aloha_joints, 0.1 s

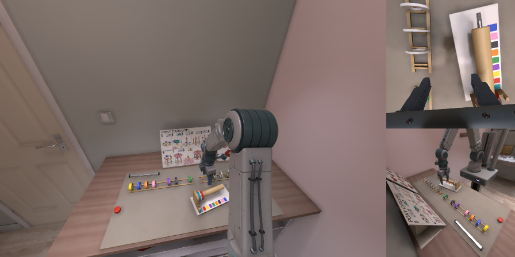R joints 14 24 11 117 -6 40 -95, 494 -37 118, -1 0 -100, -100 -10 1, 66. Torso joints 542. Base. Camera 13 133 739, 85 -16 -50, -18 -98 0
[0.240, 0.413, 0.185, 2.042, -0.113, 0.706, -1.652, 0.60, 0.542, 0.000, 0.000, 0.000]

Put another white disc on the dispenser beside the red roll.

[0.253, 0.519, 0.156, 1.917, -0.118, 0.715, -1.627, 0.60, 0.542, 0.000, 0.000, 0.000]
